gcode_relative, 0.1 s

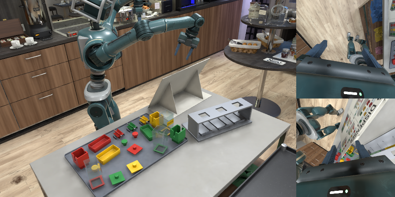R 515 -226 350, -36 10 -93, 90 -24 -37, 60. L 309 288 430, 0 0 -100, 0 -100 0, 110. Base. Camera 240 -1506 831, 4 86 -50, 99 -9 -6

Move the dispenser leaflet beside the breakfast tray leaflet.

T1 G91 G1 X12.7 Y-1.7 Z-9.4 A0.5 B1.7 C-8.0 S54.8
T2 G91 G1 X-1.9 Y0.3 Z0.2
